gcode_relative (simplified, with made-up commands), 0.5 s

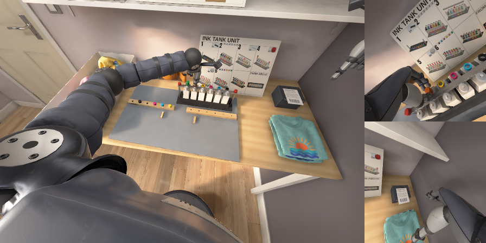R 701 -259 342, 0 0 -100, 89 -46 0, 96, tips 15 -12 123, 21 106 124, 4 106 125, -13 107 122, -28 104 102. L 668 235 127, 0 0 -100, -96 -28 0, 10, tips 14 -34 124, 24 -59 126, 6 -58 125, -10 -43 56, -22 -42 51. Base. Head 27 56. Camera 113 32 618, 50 25 -83, 46 -89 0

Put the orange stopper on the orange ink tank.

T2 G91 G1 X0.0 Y0.0 Z0.0 A0.0 B0.0 C0.0 S22.2
T2 M100 (thumb) -1.1 12.8 1.7
T2 M100 (index) 1.0 -11.7 1.4
T2 M100 (middle) 0.0 -9.7 1.0
T2 M100 (ring) 0.9 -0.4 1.1
